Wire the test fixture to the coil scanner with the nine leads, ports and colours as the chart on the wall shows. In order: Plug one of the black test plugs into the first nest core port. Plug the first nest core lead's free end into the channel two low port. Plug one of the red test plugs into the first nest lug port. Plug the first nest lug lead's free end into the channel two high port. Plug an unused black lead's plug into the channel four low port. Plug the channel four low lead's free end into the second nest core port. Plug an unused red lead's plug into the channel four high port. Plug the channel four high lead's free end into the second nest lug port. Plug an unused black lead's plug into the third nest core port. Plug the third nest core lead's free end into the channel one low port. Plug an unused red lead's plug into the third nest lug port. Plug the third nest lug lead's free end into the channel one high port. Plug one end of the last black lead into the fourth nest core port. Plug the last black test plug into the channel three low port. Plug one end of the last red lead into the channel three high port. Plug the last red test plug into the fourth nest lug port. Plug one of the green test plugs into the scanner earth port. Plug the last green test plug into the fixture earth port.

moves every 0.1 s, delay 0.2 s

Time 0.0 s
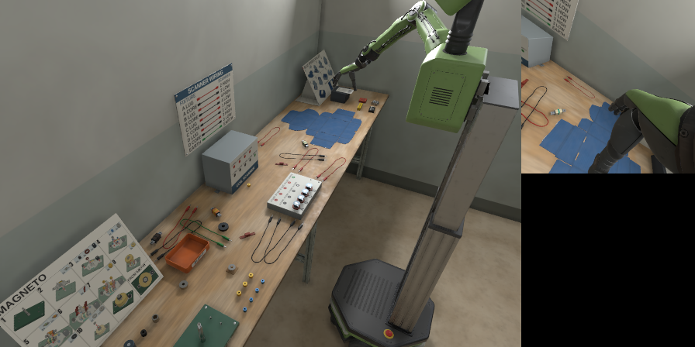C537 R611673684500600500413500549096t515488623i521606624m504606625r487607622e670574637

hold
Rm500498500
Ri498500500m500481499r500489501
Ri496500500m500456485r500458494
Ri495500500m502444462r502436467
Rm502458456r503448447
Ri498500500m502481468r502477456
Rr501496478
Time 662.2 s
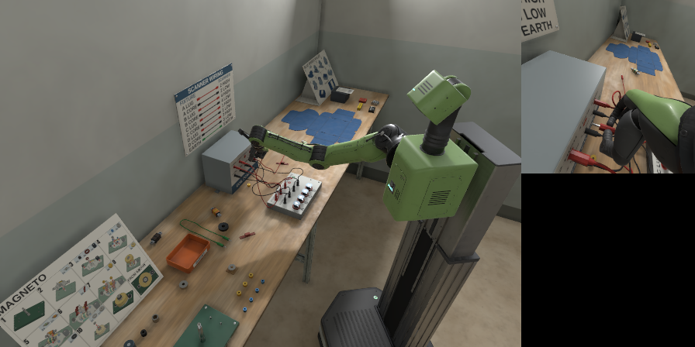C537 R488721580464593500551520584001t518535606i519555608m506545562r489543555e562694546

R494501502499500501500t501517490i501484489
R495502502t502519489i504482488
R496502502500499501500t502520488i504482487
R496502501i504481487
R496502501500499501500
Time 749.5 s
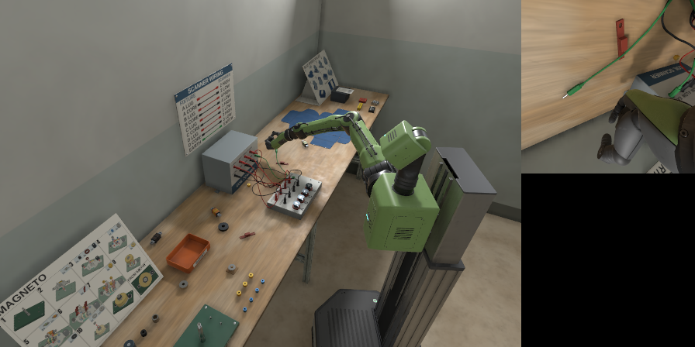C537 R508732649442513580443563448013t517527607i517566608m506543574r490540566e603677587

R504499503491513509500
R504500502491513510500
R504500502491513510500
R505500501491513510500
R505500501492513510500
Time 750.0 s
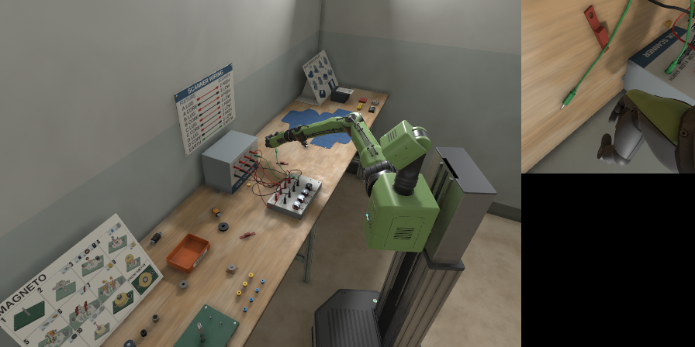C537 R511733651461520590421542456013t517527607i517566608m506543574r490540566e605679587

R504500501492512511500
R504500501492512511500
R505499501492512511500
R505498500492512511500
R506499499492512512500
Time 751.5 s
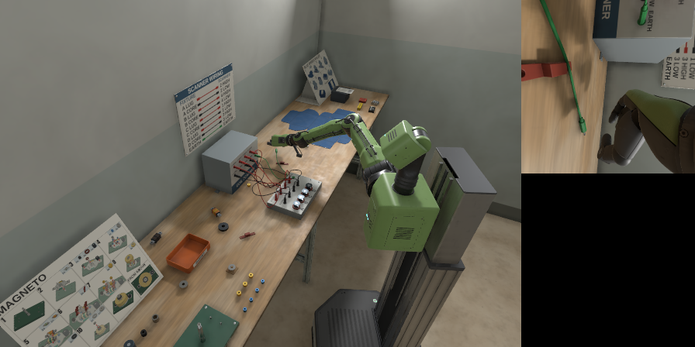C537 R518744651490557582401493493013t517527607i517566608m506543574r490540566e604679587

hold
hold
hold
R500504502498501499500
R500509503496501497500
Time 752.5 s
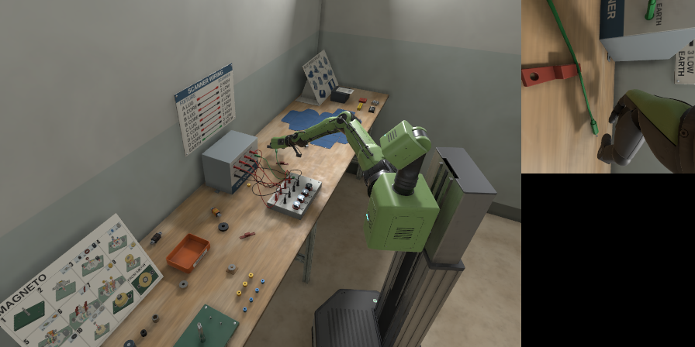C537 R519751652496565576400499495013t517527607i517566608m506543574r490540566e593675585

R500507500498502498500
R500504500499501499500
hold
hold
hold
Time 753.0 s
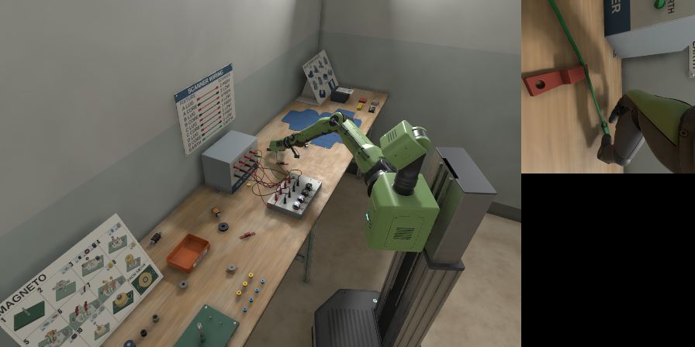C537 R519755652500569572400501499013t517527607i517566608m506543574r490540566e588674583

R500502500500501500500
R500505500
R500505500500502499500
R500505500
R500504499500501499500
R500506499500501500500i500501500
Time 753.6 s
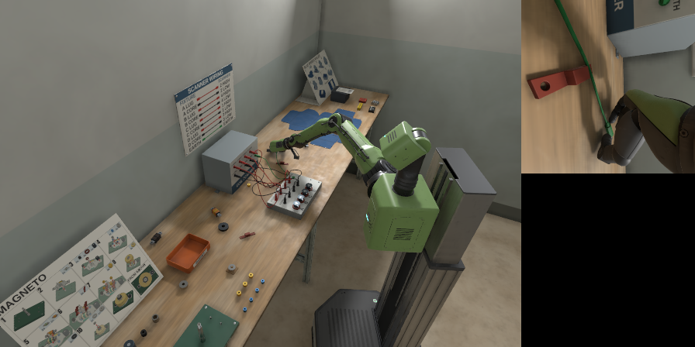C537 R519756652502569572400502501012t517527607i518566608m506543574r490540566e585675582

R500500500500500500500
hold
R500500500
hold
hold
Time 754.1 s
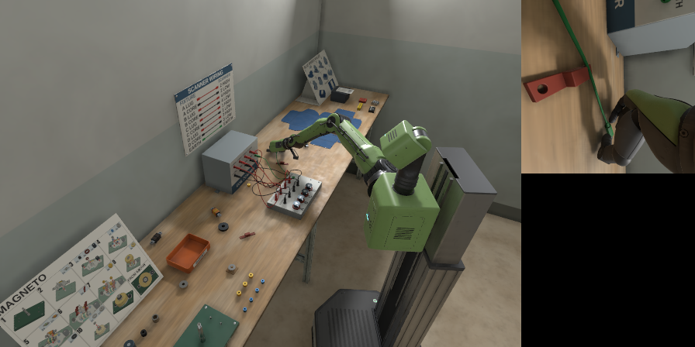C537 R519756652503569572400502502013t517527606i518566607m506543574r490540566e585675582

hold
R501500499499500500500t500505500i500496501
hold
Ri500495500
R500501500i501494500
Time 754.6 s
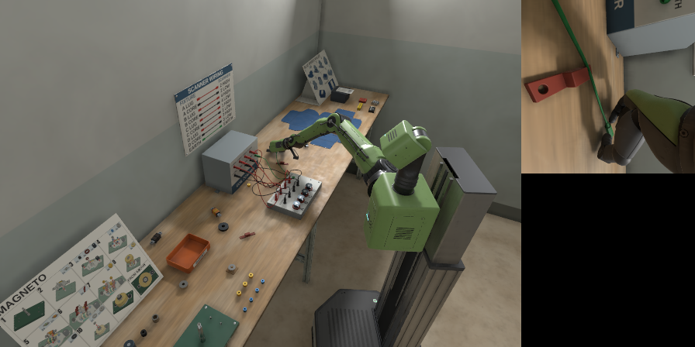C537 R519756652502569572400502501009t517530607i517565608m506543574r490540566e586675583

Rt500501500i501494500
Rt501501500i501494500
Rt500502500i500494500
Rt500503500i501494500
Rt500502500i500499500
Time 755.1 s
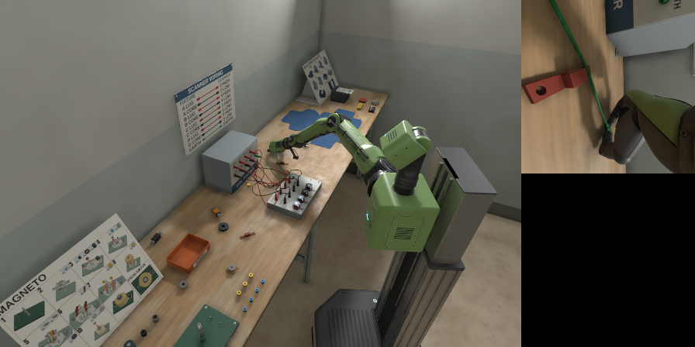C537 R519756652502569572400502501003t518533607i518558608m506543574r490540566e585675583

Rt501505497i502493496m500500499r500500499
Rt502512492i503487491m500500497r500500497
Rt502517489i504482487
Ri504483488m500500497r500500497
Rt502519489i504481488m500500497r500500497
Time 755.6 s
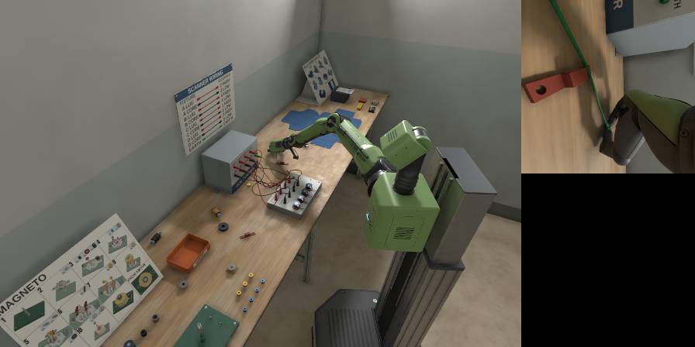C537 R519756652502569572400502501001t518534606i518557608m506543571r490541564e585675583

R501498500m500500497e500496500
R501492500m500500497r500500497e500491500
R500484500t502517490i504483488m500500497r500501497e500484500
R500477499t501513493i502487491m500500497e502480501
R500472499t501508495i502491494m500500497r500501497e504477501
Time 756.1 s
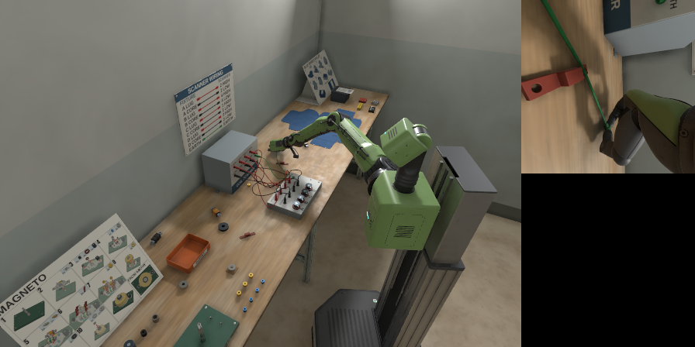C537 R519753652503570572400502501000t518534606i519556609m506543567r490541559e585671583

R500471499m500500497e506477502
R500475499t501508496m500501498r500501498e503477501
R500477499e501478500
R500477499e500478500
R500476499e501478500
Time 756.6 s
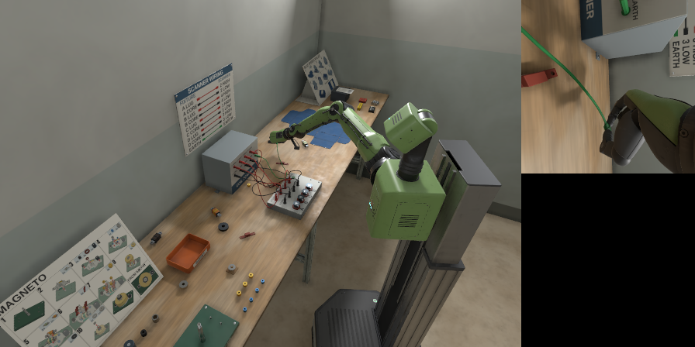C537 R519739652501569572400501501001t518534606i520556609m506544563r490542556e587658583

R500476499e501478500
R500476499e501478500
R500476499e501478500
R500477499e501478500
R501478499e500478500
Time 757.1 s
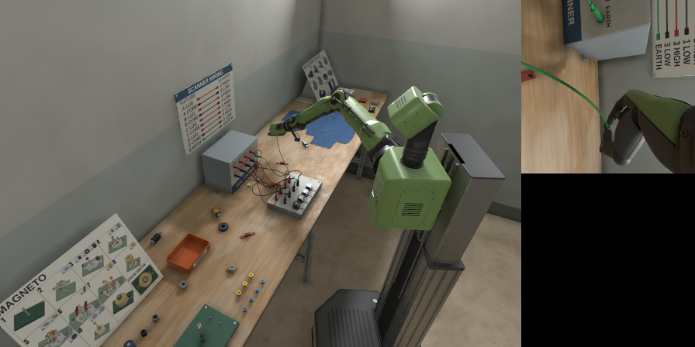C537 R518726652501569572400501501001t518534606i520556609m506544563r490543556e587646583

R501480499e498479499
R500485499e496482499
R500492499e497490499
Re499498500
hold
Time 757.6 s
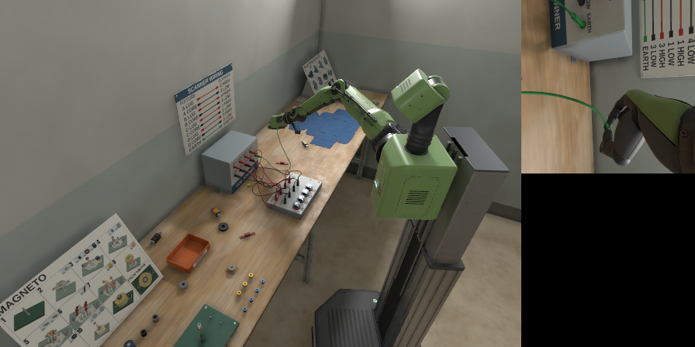C537 R519717652503569572400502501001t518534606i520556609m506544563r490543556e585635583

hold
hold
hold
R500500499496501502500
R501500499492503505500
R502499498488505507500
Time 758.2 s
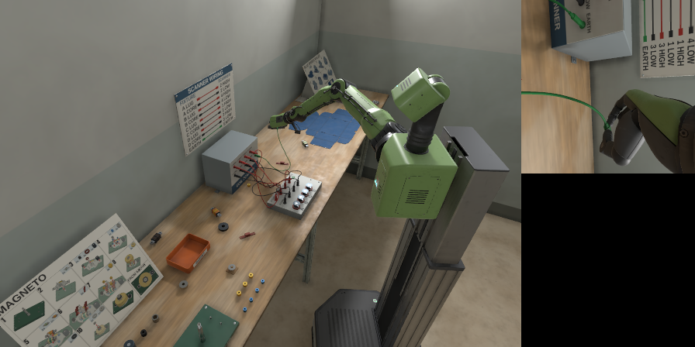C537 R519718652503570571400502502001t518534606i520556609m506544563r490543556e586636583

R502499497486506508500
R503498496485507508500
R503498495484507508500
R502497494484507508500
R503497494484506508500
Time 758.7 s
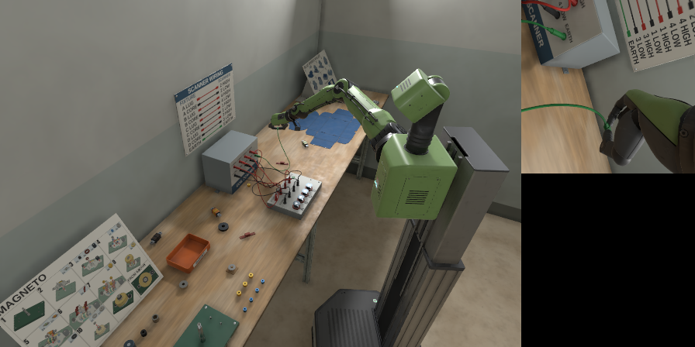C537 R520718650499586552401490513001t518534606i520556609m506544563r490543556e590636584

R503496495484506507500
R503495495483506507500t502508496r500501500
R503494493483506507500
R504493493483506507500
R504493493483505506500
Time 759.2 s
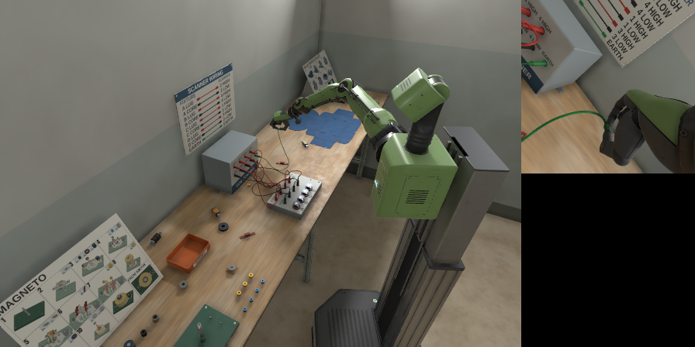C537 R521717645490597523406484529001t518534606i520556609m506544563r490543556e595637585

R505493492483505506500
R505492490482504505500
R506492489481503505500
R507491486481501504500
R508491483482499503500
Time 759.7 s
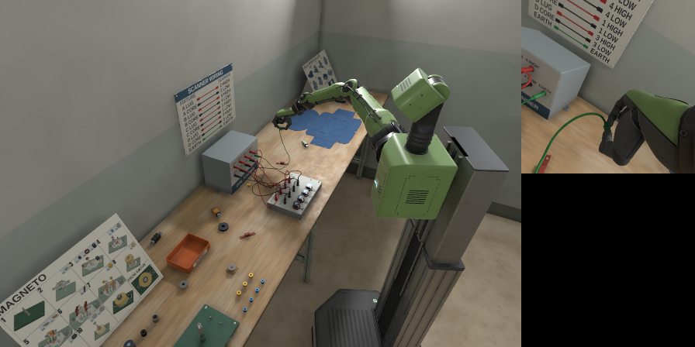C537 R523713640481598492411486543001t519534606i520556608m506544563r490543556e599639586

R509491479482497502500
R509491475482494501500
R508491472484490500500
R508490469486487499500t501509496i501490494
R508490468488485499500t502511495i502488492
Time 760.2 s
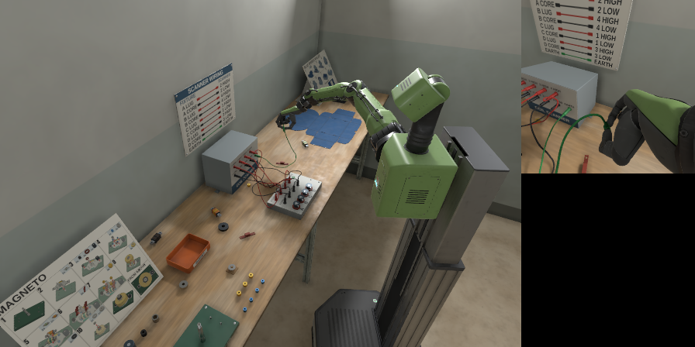C537 R528708627479588458409497541001t519534606i520556608m506544563r490543556e603641587

R507490467490483499500t502513493i502486491
R506491466493482500500t502516492i503485490
R505492467494482500500t502518490i504484489
R505493467495481500500t502520488i504483487
R505494468496481501500t501518489i503484488m500501499
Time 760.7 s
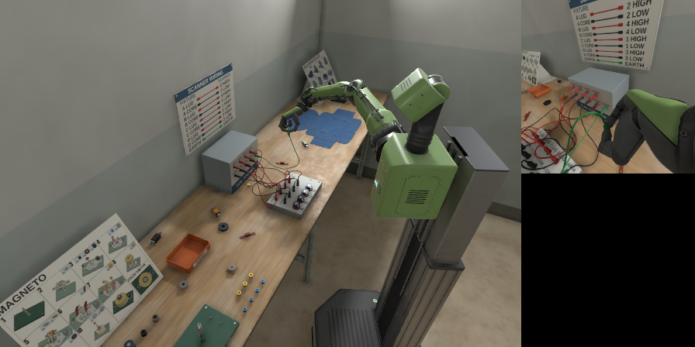C537 R532703609496579439401504512001t520534607i519556608m506544563r490543556e601639587

R505495468497481501500t501515492i503486491
R505497467497481501500t500511494i502490493r500500499
R505499466497481501500t500509495i502491494
R505503466497483502500
R505519470497491502500i502492495
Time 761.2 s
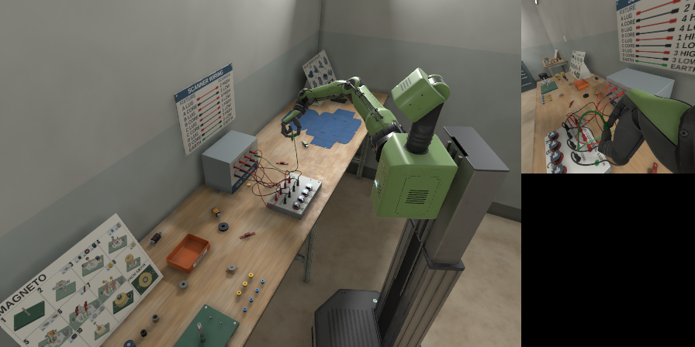C537 R536700592517575437403502476002t520534607i519556608m506545562r490544555e598635586

R505535476498501502500i501491494r500500501
R504542486499510502500t500511494i501489493
R502541496500516501500t500513493i501488492
R501539500500519500500t501515492i502486491
R501536500500519500500t501517491i503485490
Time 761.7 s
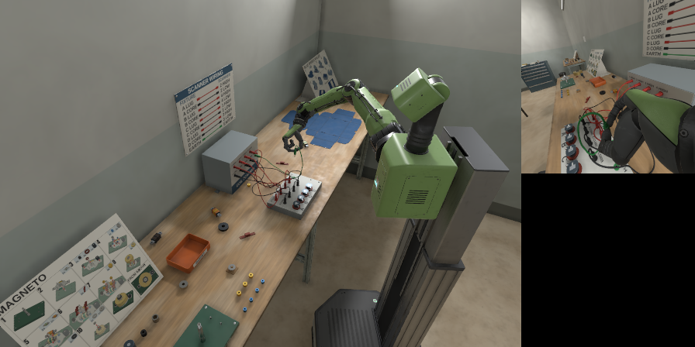C537 R538715579516574435404498474002t519534607i519556608m506545562r490543556e604642587

R500532500500517500500t501519489i503483488
R500526501501515500500t501520488i504483487
R500520501501512500500t501518489i503484488
R500514500500508500500i503483488
R500508499500504500500t501515492i503486491r500500499
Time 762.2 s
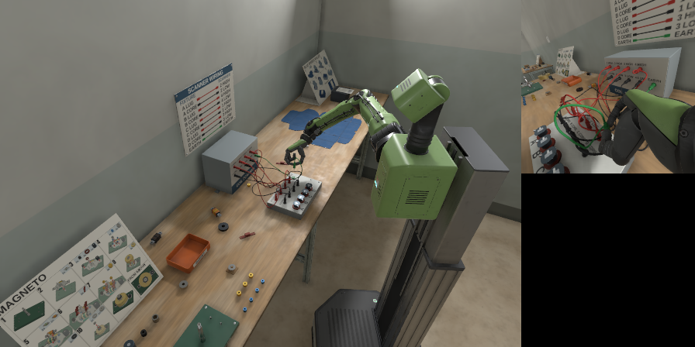C537 R538732579495574433400498505002t519534607i519556608m506545562r490544556e614653588

Rt500510495i502491494
R500500500501501500500t500509495
hold
hold
hold
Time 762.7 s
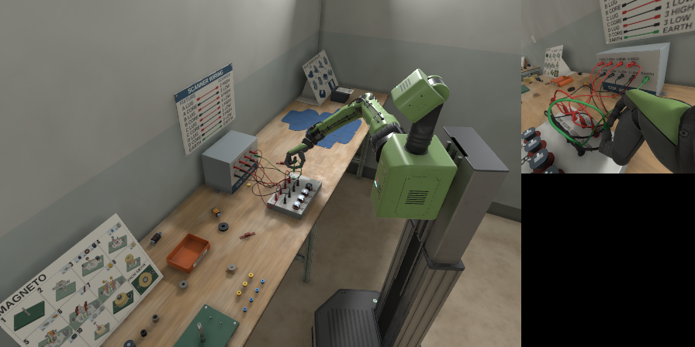C537 R538736579491574433401498511002t519534607i520556608m506545562r490543555e616654588

hold
hold
R500502500499502500500
R500504500498505500500
R500506500498506501500
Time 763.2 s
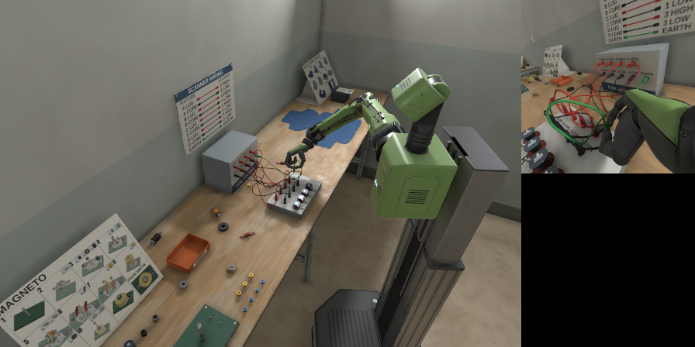C537 R538736579490574433401498512002t519534607i520556608m506545562r490543555e616655588

R499506501498506501500
R499506500498505500500
R500506500499504500500
R500505500500504500500
R500503500
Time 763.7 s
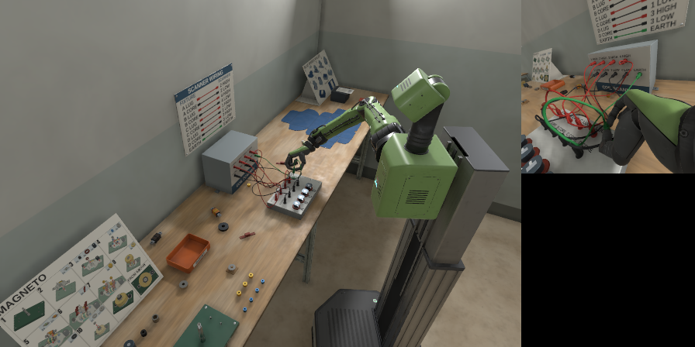C537 R538739580483571432403498522002t519534607i520556608m506545562r490543555e619659587

R501503500500502500500
R500504500500502500500
hold
R500502500500501500500
R500502499
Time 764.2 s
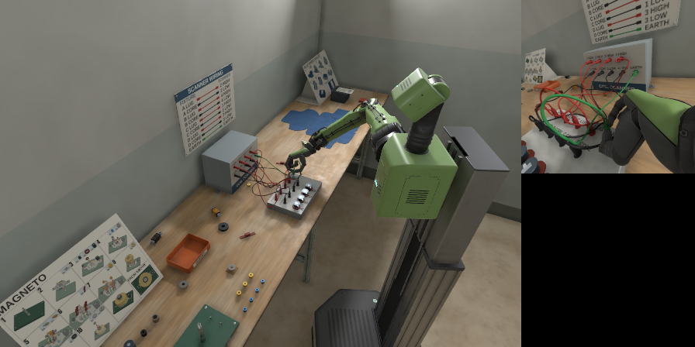C537 R538741580480572433404498526002t519534607i520556608m506545562r490543555e621661586

hold
hold
R500502501500501500500
R501503501
hold
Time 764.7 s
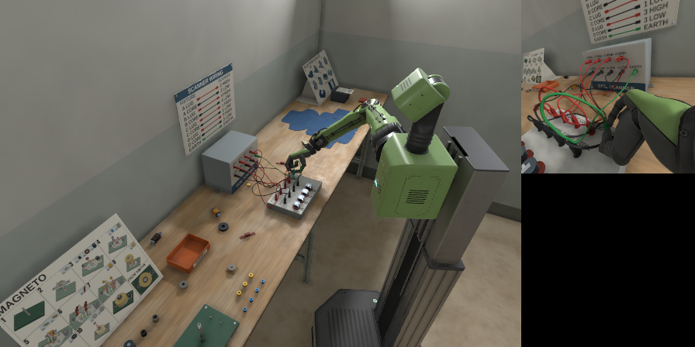C537 R538742580479572433404498528002t519534607i520556608m506545562r490543555e622661586

hold
hold
R499502500501501500500
R498504500501503501500
R499504500500503501500
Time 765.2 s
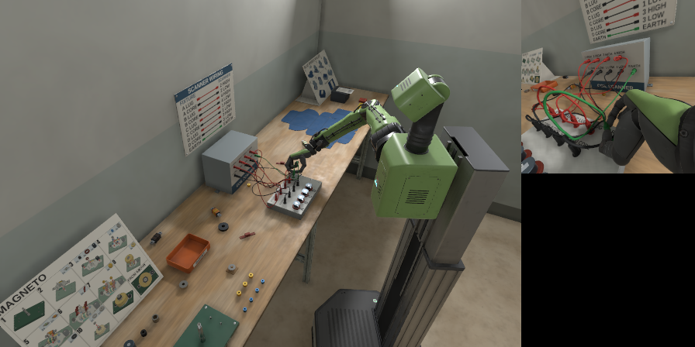C537 R538742580479572434404498529002t519534606i520556608m506545562r490543555e622662586

R500504500500502500500t500512494i501489493r500500501
R500505500500502500500t500514493i501487492
R500504500500502500500t500516492i502485491
R501503500t501518490i503484490
R501504499t501519489i503482488
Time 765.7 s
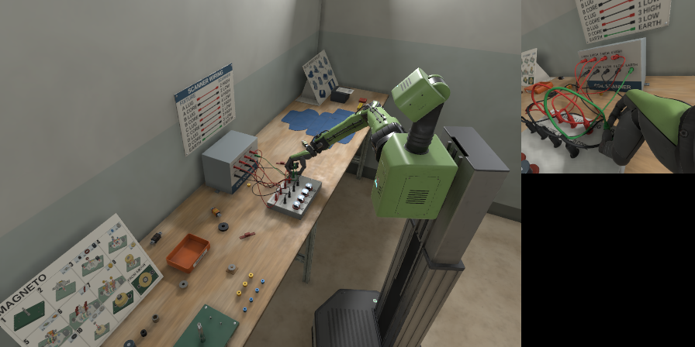C537 R537744580475572435406497533002t519534607i519556608m506545562r490543556e624664586

R500504499500501500500t502520488i504481487
R500504499500502500500
R499504499500502500500
R499504500500502500500
R499504501
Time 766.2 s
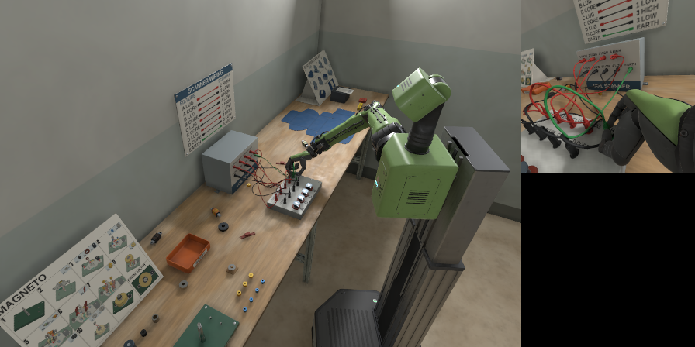C537 R537745579473572436407497535002t519534607i519556608m506545562r490544556e624665585

R500504501500501500500
R501504501
R502504500500501499500
R502504499
R501504499500501500500
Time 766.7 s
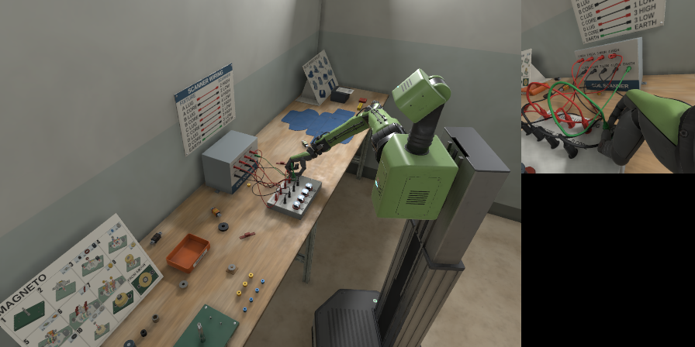C537 R537745580473572436407497537002t520533607i519555608m506545562r490544556e625666585

hold
R500505499500502500500
hold
hold
R500501500500498499500i504482488m500500501
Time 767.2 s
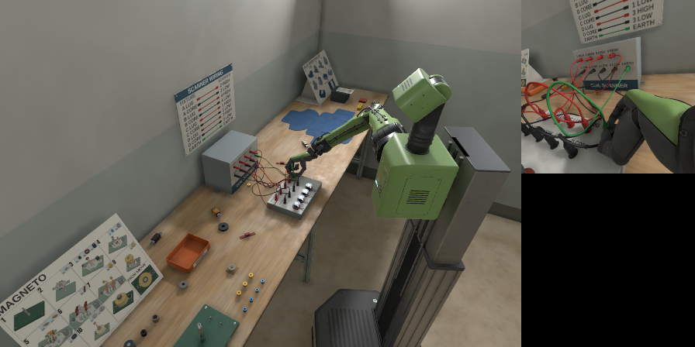C537 R537746580471572437408497539002t520533607i519555608m506545562r490544556e625666585

R500498500500496499500t499516492i503488492m500499503r500499502
R500498500t498505497i501500497r500497506
Rt497497499i499508499m500497508r500499507
Rt497495500i499510500m500499509r500498507
Rt498494500i498510501r500499505
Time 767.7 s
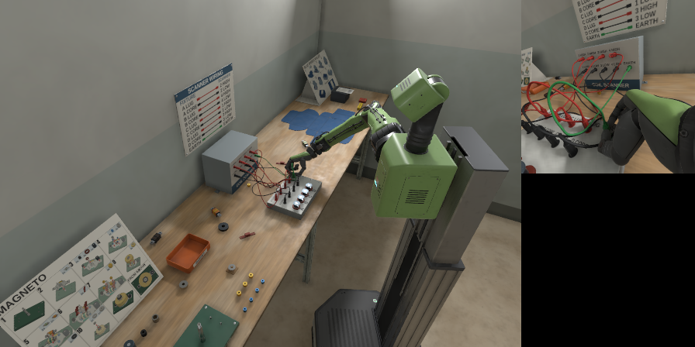C537 R537745580474572436407498535002t519534606i519557606m506544566r490541561e624665585

Rt499497500i499504501
Rm500501502
R501499501499499500500t500496500i500504500
R502493506498498500500t499490500i499511500m500500501
R502486512497496500500t498489501
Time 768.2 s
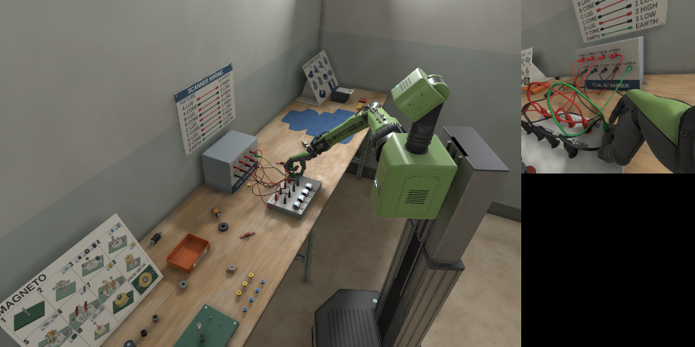C537 R537745580474572435406498535012t517528606i517566608m506544574r490540566e624665585

R504478517495493500500
R506472521493492500500t499496500
R506466522493492500500
R507461522493492500500
R509458522493492501500
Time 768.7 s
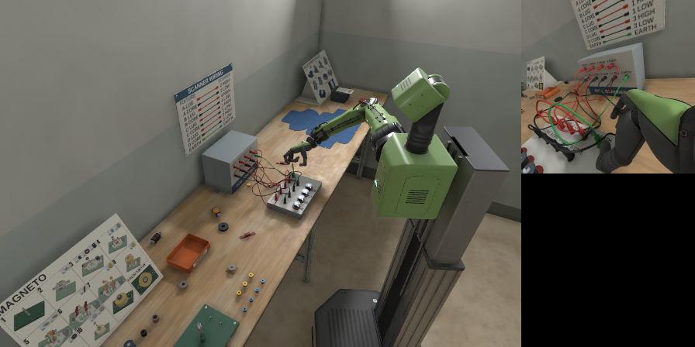C537 R540732590482565426403501524028t516517607i516577608m506543574r490540566e619659587

R511456521494492501500
R513455520494492500500
R516455517494492500500
R520457511493491500500
R522460505492490500500
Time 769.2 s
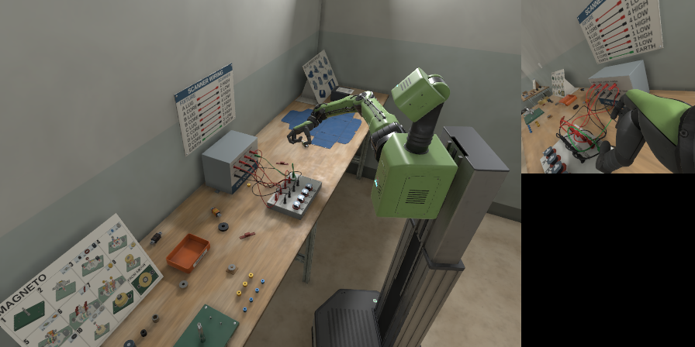C537 R547708601493556418400502510028t516517607i516577608m506543574r490540566e613652588

R522465501492491500500
R521471498492491499500
R518478497493492499500
R514484497495494499500
R508491497497496499500
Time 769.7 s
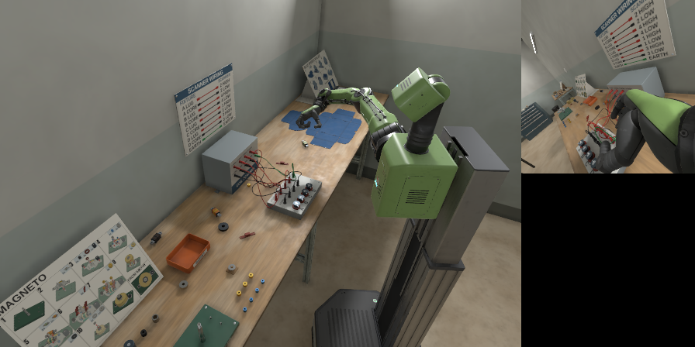C537 R558690602507545411400503493029t516517607i516577608m506543574r490540566e611649588

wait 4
R500500500
hold
R499500499
hold
hold
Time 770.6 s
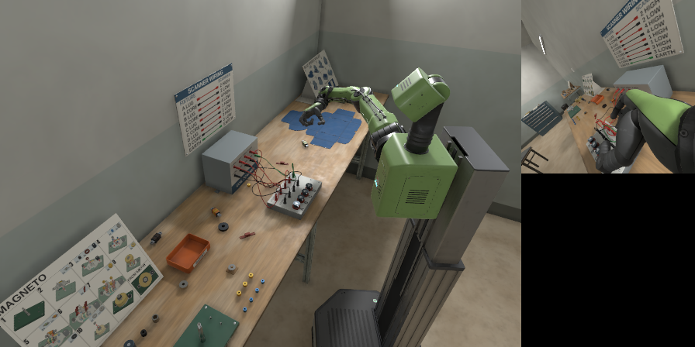C537 R560687602511543410401504490029t516517607i516577608m506543574r490540566e610648588

hold
R500500500
hold
hold
hold
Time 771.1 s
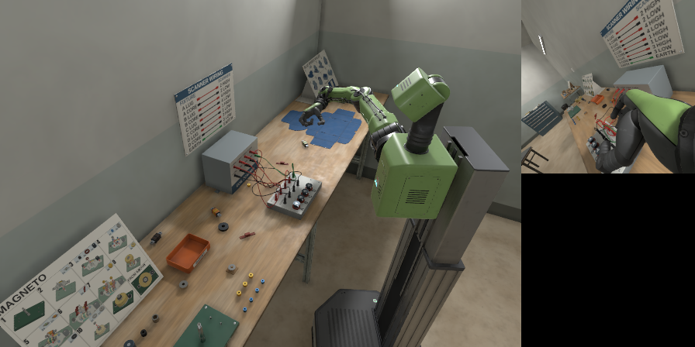C537 R560688602511543410401504490029t516517607i516577608m506543574r490540566e610648588

hold
hold
hold
hold
hold
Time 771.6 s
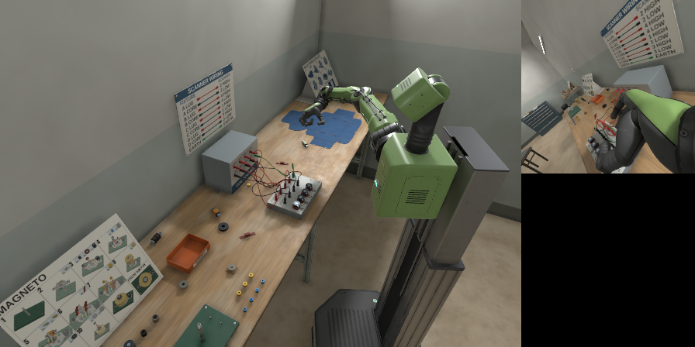C537 R560688602511543410401504490029t516517607i516577608m506543574r490540566e610648588

done
